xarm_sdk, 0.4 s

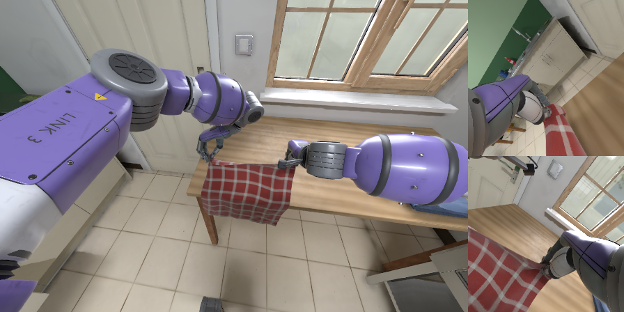R 527 -123 964, 19 1 -98, 98 4 19, 0, tips 12 43 124, 21 49 125, 2 49 126, -12 47 122. L 520 153 965, -26 10 -96, -1 -99 -10, 0, tips 17 -45 122, 21 -58 125, 4 -59 125, -12 -53 122. Base. Head 8 46. Camera 142 12 1369, 69 10 -72, 15 -99 0
right.set_servo_cartesian([526.5, -122.7, 963.8, 168.8, 0.0, 92.2])
right.set_gripper_position(0)
right.move_thumb(12.5, 42.7, 123.7)
right.move_index(21.5, 49.2, 125.3)
right.move_middle(1.8, 48.6, 126.2)
right.move_ring(-12.3, 46.9, 121.7)
left.set_servo_cartesian([520.0, 153.3, 964.8, -174.1, 15.1, 1.1])
left.set_gripper_position(0)
left.move_thumb(16.8, -45.2, 121.5)
left.move_index(20.5, -57.7, 125.3)
left.move_middle(3.9, -58.5, 125.2)
left.move_ring(-12.1, -52.5, 121.6)
base.move(0.0, 0.0, 0.0)
head.move(8.5, 45.7)

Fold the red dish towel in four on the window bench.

right.set_servo_cartesian([526.5, -123.2, 963.8, 168.8, 0.1, 92.2])
right.move_thumb(18.3, 71.2, 109.5)
right.move_index(18.6, 30.9, 116.9)
right.move_middle(4.9, 38.0, 120.5)
right.move_ring(-12.3, 47.6, 121.7)
left.set_servo_cartesian([519.9, 153.7, 964.9, -174.0, 15.1, 1.1])
left.move_thumb(18.2, -65.5, 111.4)
left.move_index(19.8, -40.6, 118.1)
left.move_middle(4.4, -50.6, 121.3)
left.move_ring(-12.1, -52.9, 121.6)
base.move(28.7, 0.0, 0.0)
